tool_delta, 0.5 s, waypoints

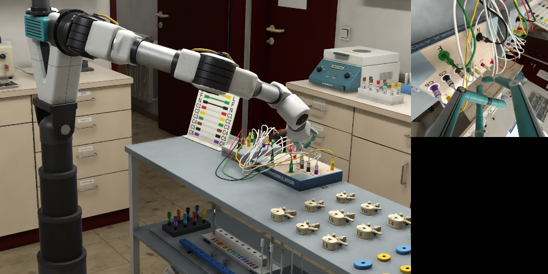R 339 655 2100, 22 62 75, 19 -78 59, 40, tips 0 53 154, 12 6 199, -12 6 199. Base. Camera 763, 0 28 96, 100 -2 0

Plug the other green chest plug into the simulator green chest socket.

R561551434506488512499t500500500i500500500m500500499 B500500500
